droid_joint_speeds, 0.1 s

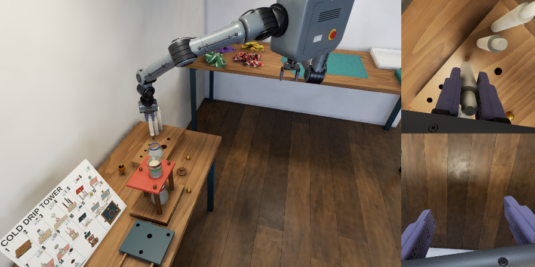R joints -6 -11 38 107 -38 -98 34, 330 -380 910, 0 1 -100, 58 82 0, 94. L joints 47 75 -84 64 -42 11 -117, 403 645 925, 21 -6 -98, -32 -95 -1, 23. Torso joints 606. Base. Camera -756 1049 1763, 66 -42 -62, -54 -84 -1

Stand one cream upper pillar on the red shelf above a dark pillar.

[0.00, 0.00, 0.00, 0.00, 0.00, 0.00, 0.00, 0.00, -0.16, 0.68, 0.09, 0.64, 0.08, 0.00, 0.52, 0.88, 0.000, 0.000, 0.000, 0.00]
